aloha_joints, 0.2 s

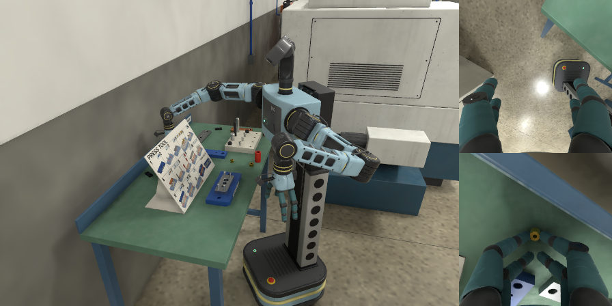R joints 87 53 -112 58 -78 73 -83, 529 -454 881, -6 0 -100, -7 -100 0, 13, tips 19 -15 131, 19 14 130, -19 10 130, -19 -10 130. L joints 121 110 -99 119 -89 112 -80, 299 481 1081, 0 0 -100, 0 -100 0, 112, tips 19 66 131, 19 -66 131, -19 -66 131, -19 66 131. Torso joints 736. Base. Camera 709 1247 1738, -26 -84 -47, -95 31 -3
[2.107, 1.916, -1.733, 2.081, -1.557, 1.958, -1.389, 1.00, 0.019, 0.066, 0.131, 0.019, -0.066, 0.131, -0.019, -0.066, 0.131, -0.019, 0.066, 0.131, 1.524, 0.927, -1.953, 1.004, -1.355, 1.266, -1.456, 0.11, 0.019, -0.015, 0.131, 0.019, 0.014, 0.130, -0.019, 0.010, 0.130, -0.019, -0.010, 0.130, 0.736, 0.000, 0.000, 0.000]

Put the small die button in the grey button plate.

[2.107, 1.916, -1.733, 2.081, -1.558, 1.958, -1.389, 1.00, 0.019, 0.066, 0.131, 0.019, -0.066, 0.131, -0.019, -0.066, 0.131, -0.019, 0.066, 0.131, 1.530, 0.930, -1.953, 1.008, -1.356, 1.271, -1.455, 0.00, 0.019, -0.008, 0.127, 0.019, 0.001, 0.125, -0.019, 0.000, 0.125, -0.019, 0.001, 0.124, 0.736, 0.000, 0.000, 0.000]
